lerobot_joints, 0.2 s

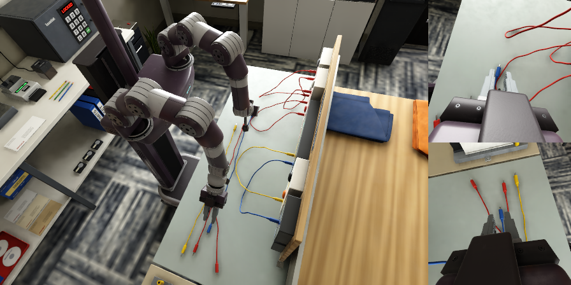R joints 4 54 29 95 88 -41 -4, 394 -359 77, 0 -65 -76, -100 -1 1, 23. L joints -20 56 26 93 114 -41 -6, 392 212 76, 0 64 -77, 100 0 1, 23. Torso joints 867. Base. Camera 611 -561 1031, -29 47 -84, 92 36 -12
{"right_j1.pos": 4.1, "right_j2.pos": 54.3, "right_j3.pos": 29.3, "right_j4.pos": 94.6, "right_j5.pos": 88.4, "right_j6.pos": -40.7, "right_j7.pos": -3.8, "right_grip.pos": 25, "left_j1.pos": -19.8, "left_j2.pos": 56.0, "left_j3.pos": 26.2, "left_j4.pos": 93.3, "left_j5.pos": 114.2, "left_j6.pos": -41.4, "left_j7.pos": -5.6, "left_grip.pos": 24, "t1.pos": 866.9, "forward.pos": 0.0, "left.pos": 0.0, "turn_left.pos": 0.0}

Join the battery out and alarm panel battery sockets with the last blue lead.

{"right_j1.pos": 4.4, "right_j2.pos": 55.4, "right_j3.pos": 29.3, "right_j4.pos": 93.5, "right_j5.pos": 87.9, "right_j6.pos": -40.7, "right_j7.pos": -3.6, "right_grip.pos": 24, "left_j1.pos": -19.6, "left_j2.pos": 57.0, "left_j3.pos": 26.8, "left_j4.pos": 92.4, "left_j5.pos": 112.5, "left_j6.pos": -41.1, "left_j7.pos": -4.6, "left_grip.pos": 24, "t1.pos": 866.8, "forward.pos": 0.0, "left.pos": 0.0, "turn_left.pos": 0.0}
